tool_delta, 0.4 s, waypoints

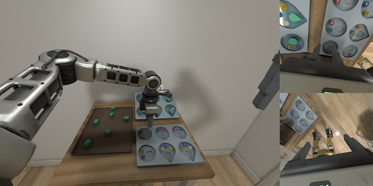R 258 97 120, 0 100 0, 90 0 -44, 110. L 44 359 367, 1 100 0, 6 0 -100, 37. Base. Camera 431, 0 49 87, 100 0 0

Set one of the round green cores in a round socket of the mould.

R500500500500500500500 L395422509500500500500 B500500500
